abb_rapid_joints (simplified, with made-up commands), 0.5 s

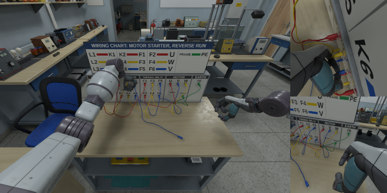R joints 107 83 -108 111 -102 31 -134, 640 -403 1018, 4 42 -91, 100 -8 0, 13, tips 24 35 133, 26 82 136, 9 54 92. L joints 72 9 -23 55 40 -89 122, 957 75 995, 32 -80 -51, 6 -52 85, 0, tips 24 -44 133, 27 -69 137, 9 -56 79. Torso joints 530. Base. Head 0 38. Camera 162 1 1519, 79 0 -62, 0 -100 0
T_ROB_R: MoveAbsJ [106.6,82.9,-108.2,111.2,-102.1,30.7,-133.6], v10, fine, tool0;
T_ROB_R: g_MoveTo 12.8;
T_ROB_R: Set_thumb [23.8,34.8,133.1];
T_ROB_R: Set_index [25.7,81.7,135.7];
T_ROB_R: Set_middle [8.8,54.4,92.4];
T_ROB_L: MoveAbsJ [72.1,9.0,-23.4,54.6,40.4,-89.2,122.2], v10, fine, tool0;
T_ROB_L: g_MoveTo 0.0;
T_ROB_L: Set_thumb [23.5,-44.0,133.4];
T_ROB_L: Set_index [27.1,-68.5,136.7];
T_ROB_L: Set_middle [9.0,-56.2,78.7];
Set_torso [529.9];
Set_base [0.0,0.0,0.0];
Set_head [0.0,38.0];

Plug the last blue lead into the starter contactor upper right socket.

T_ROB_R: MoveAbsJ [106.6,82.8,-108.3,111.1,-102.0,30.6,-133.7], v10, fine, tool0;
T_ROB_R: g_MoveTo 13.2;
T_ROB_R: Set_index [26.1,81.7,135.9];
T_ROB_R: Set_middle [8.8,54.1,92.2];
T_ROB_L: MoveAbsJ [72.2,8.9,-23.4,54.1,40.4,-89.0,122.1], v10, fine, tool0;
T_ROB_L: Set_thumb [27.1,-64.6,122.0];
T_ROB_L: Set_index [32.2,-47.5,123.2];
T_ROB_L: Set_middle [9.1,-56.2,78.8];
Set_base [0.1,0.0,0.0];
